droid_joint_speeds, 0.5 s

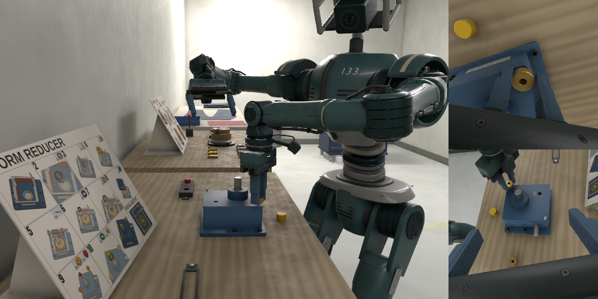R joints 86 84 -73 123 -53 61 -39, 382 -207 280, 20 74 -65, 96 -27 0, 110. L joints 84 23 -93 105 -96 86 -160, 400 39 90, 0 0 -100, 88 47 0, 27. Torso joints 435. Base. Camera 958 761 392, -52 -83 -20, -85 53 1

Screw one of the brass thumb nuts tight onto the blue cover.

[0.00, 0.00, 0.00, 0.00, 0.00, 0.00, 0.00, 0.00, 0.00, 0.00, 0.00, 0.00, 0.00, 0.00, 0.02, 0.62, 0.000, 0.000, 0.000, 0.000]
